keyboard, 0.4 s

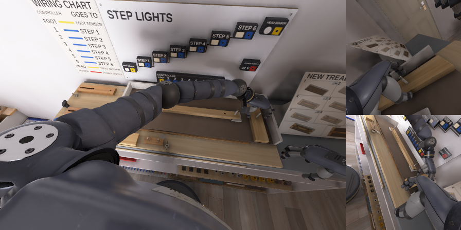R 434 476 102, 0 100 0, -53 0 85, 60, tips 15 9 124, 24 84 125, 6 84 125, -10 40 66, -21 39 60. L 423 532 357, 30 95 -4, -94 30 13, 58, tips 15 -12 125, 23 -83 125, 6 -86 125, -10 -40 65, -21 -40 58. Base. Head 26 56. Camera 1469, 0 83 56, 100 0 0

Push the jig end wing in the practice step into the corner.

R> x1 L> d9 f1 x23 thumb 0 -7 -1 index 0 5 0 middle 0 5 -1 ring 0 0 -2 little 1 0 -2
